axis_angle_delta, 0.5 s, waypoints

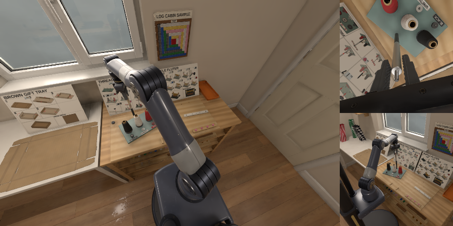R 622 233 1026, 0 0 -100, -97 23 0, 24. Base. Camera 14 131 1533, 60 -19 -78, -31 -95 0

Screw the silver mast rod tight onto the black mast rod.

position: -0.1 0.0 0.0; rotation: 0.00 0.00 1.00 14.9
base: 0.0 0.0 0.0
